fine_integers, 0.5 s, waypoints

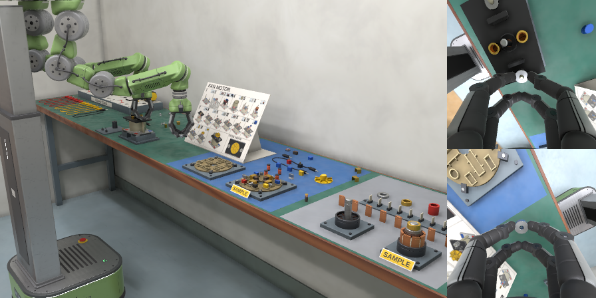R 410 -423 110, -1 0 -100, -86 51 1, 16, tips 19 -16 147, 18 16 146, -18 6 143, -18 -6 143. L 408 -112 120, 0 1 -100, 92 -39 0, 15, tips 20 15 146, 18 -16 146, -18 -4 144, -18 6 143. Base. Camera -642 -2010 641, 60 74 -30, 78 -63 -2
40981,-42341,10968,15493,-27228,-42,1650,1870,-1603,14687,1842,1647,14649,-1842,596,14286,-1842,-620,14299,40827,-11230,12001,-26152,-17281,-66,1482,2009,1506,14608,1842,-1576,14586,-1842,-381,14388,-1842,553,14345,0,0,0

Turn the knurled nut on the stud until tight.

40978,-42325,10990,15493,-27227,-42,185,1901,-417,14204,1442,-153,13949,-1842,77,14070,-1842,-86,13999,40675,-11144,12037,-27032,-15842,-60,0,1816,-1027,13269,2042,2016,12489,-1842,2598,12339,-1842,-2386,12402,-11,23,6
